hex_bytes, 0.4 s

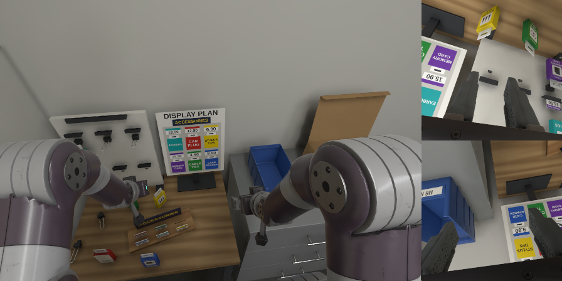R 126 605 368, -9 80 60, -99 0 -14, 94. L -257 637 430, -8 79 61, -97 8 -23, 36. Base. Camera 1653, 0 68 73, 100 0 0

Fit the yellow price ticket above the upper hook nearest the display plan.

800800800800800800000CEF8008906C36F877F9E6800800800
